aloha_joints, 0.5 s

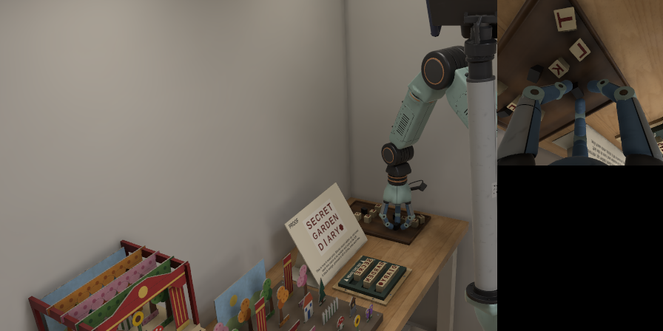R joints -4 37 109 -1 26 -136, 452 31 29, 0 0 -100, -76 65 1, 28, tips 0 -22 147, 19 11 146, -19 11 146. Torso joints 287. Base. Camera -822 1017 943, 86 -33 -39, -40 -91 -10
[-0.064, 0.652, 1.908, -0.009, 0.460, -2.369, 0.19, 0.000, -0.022, 0.147, 0.019, 0.011, 0.146, -0.019, 0.011, 0.146, 0.287, 0.000, 0.000, 0.000]

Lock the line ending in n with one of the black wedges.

[-0.063, 0.658, 1.909, -0.010, 0.452, -2.369, 0.13, 0.000, -0.017, 0.147, 0.016, 0.009, 0.146, -0.015, 0.009, 0.146, 0.287, 0.000, 0.000, 0.000]
